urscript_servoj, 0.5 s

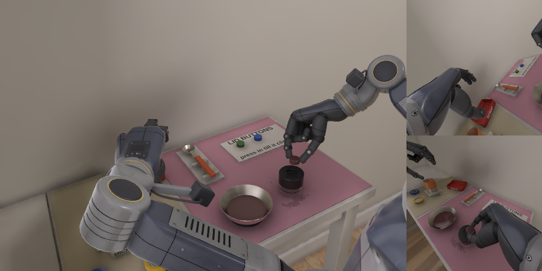R joints -52 8 59 117 31 -88 4, 425 -80 907, -7 57 -82, 99 13 0, 7, tips 15 31 124, 16 61 126, 6 45 63, -10 42 56, -22 42 51. L joints -2 24 34 99 59 -87 -64, 541 192 985, 49 -41 -77, -53 56 -64, 72, tips 15 -3 124, 23 -90 125, 6 -91 125, -10 -40 66, -22 -39 59. Torso joints 575. Base. Camera 87 460 1358, 65 -54 -53, -67 -73 -7
servoj([-0.9113, 0.1367, 1.0361, 2.0467, 0.5386, -1.5386, 0.0684]) # right
rq_move(236) # right
set_thumb([0.015, 0.031, 0.124]) # right
set_index([0.016, 0.061, 0.126]) # right
set_middle([0.006, 0.045, 0.063]) # right
set_ring([-0.010, 0.042, 0.056]) # right
set_little([-0.022, 0.042, 0.051]) # right
servoj([-0.0394, 0.4169, 0.5942, 1.7236, 1.0268, -1.5257, -1.1146]) # left
rq_move(64) # left
set_thumb([0.015, -0.003, 0.124]) # left
set_index([0.023, -0.090, 0.125]) # left
set_middle([0.006, -0.091, 0.125]) # left
set_ring([-0.010, -0.040, 0.066]) # left
set_little([-0.022, -0.039, 0.059]) # left
set_torso([0.575])
set_base([0.000, 0.000, 0.0000])

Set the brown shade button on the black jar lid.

servoj([-0.9661, 0.0551, 1.0102, 2.0194, 0.5587, -1.4227, 0.1160]) # right
rq_move(255) # right
set_thumb([0.016, 0.043, 0.120]) # right
set_index([0.017, 0.050, 0.121]) # right
set_ring([-0.011, 0.043, 0.056]) # right
rq_move(63) # left
set_middle([0.006, -0.090, 0.125]) # left
set_little([-0.022, -0.040, 0.059]) # left
set_base([0.000, 0.000, -0.0002])
